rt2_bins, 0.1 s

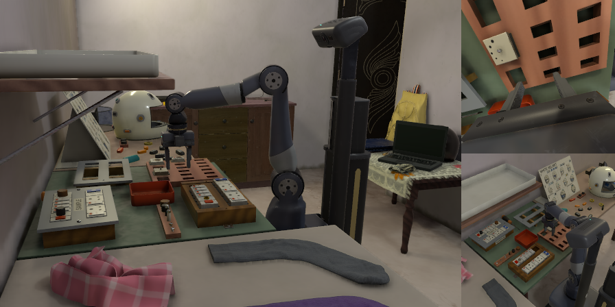R 430 -116 50, -1 1 -100, -100 -3 1, 62. Base. Camera 614 1330 462, -24 -94 -25, -97 25 1

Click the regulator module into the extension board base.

0 139 114 127 128 128 128 111 128 128 128
